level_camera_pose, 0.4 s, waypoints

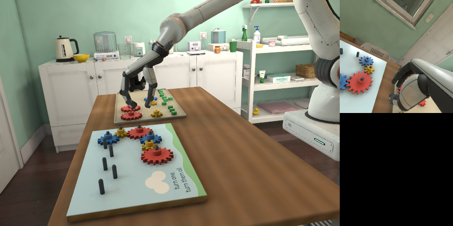R -121 256 905, -1 100 -2, -100 -1 7, 30, tips 21 41 176, 34 92 178, 9 92 178, -14 57 94, -31 55 85. Base. Camera 348, -2 31 95, 100 5 0
R470564476499600498400499507030t500500500i500500500m500500500r500500500l500500500 B500500500

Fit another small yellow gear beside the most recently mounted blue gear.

R481567496501600499402501520031t500499500l501500499
